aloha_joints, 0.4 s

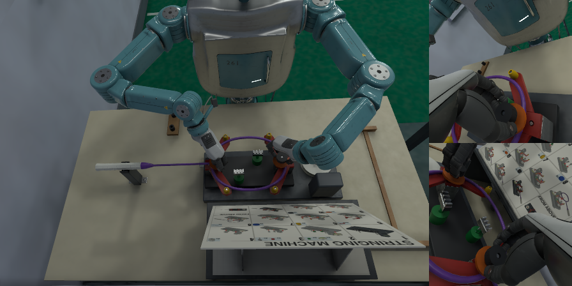R joints 94 45 -84 118 61 -67 46, 506 -111 182, -1 -1 -100, 86 51 -1, 33, tips 15 22 124, 23 71 125, 6 70 125. L joints 95 25 -82 69 120 -93 -87, 508 105 183, 1 1 -100, 68 73 1, 33, tips 15 -22 124, 24 -70 125, 6 -71 125. Torso joints 248. Base. Camera 868 -50 972, -47 -8 -88, 0 100 -9
[1.659, 0.434, -1.430, 1.210, 2.094, -1.615, -1.519, 0.35, 0.015, -0.022, 0.124, 0.024, -0.070, 0.125, 0.006, -0.071, 0.125, 1.634, 0.786, -1.460, 2.059, 1.072, -1.169, 0.804, 0.35, 0.015, 0.022, 0.124, 0.023, 0.071, 0.125, 0.006, 0.070, 0.125, 0.248, 0.000, 0.000, 0.000]

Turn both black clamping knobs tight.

[1.668, 0.709, -1.480, 1.642, 1.910, -1.094, -0.699, 0.37, 0.016, -0.021, 0.124, 0.024, -0.071, 0.125, 0.006, -0.072, 0.125, 1.625, 0.776, -1.430, 1.767, 1.723, -1.037, -0.389, 0.37, 0.015, 0.021, 0.124, 0.023, 0.072, 0.126, 0.006, 0.072, 0.125, 0.248, 0.000, 0.000, 0.000]
